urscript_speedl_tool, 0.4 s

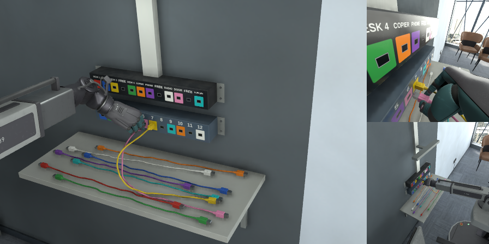R -186 668 1278, 24 85 46, 88 1 -47, 0, tips 17 36 121, 16 60 122, 7 32 69, -8 29 63, -17 31 56. Base. Camera 820, -2 46 89, 100 5 0

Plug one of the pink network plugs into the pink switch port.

speedl(in_tool([0.008, -0.015, 0.005, -0.11, -0.01, -0.04]), a=5)
rq_move(255)
set_thumb([0.000, 0.000, 0.000])
set_index([0.000, 0.000, 0.000])
set_middle([0.000, 0.000, 0.000])
set_ring([0.000, 0.000, 0.000])
set_little([0.000, 0.000, 0.000])
set_base([0.000, 0.000, 0.000])
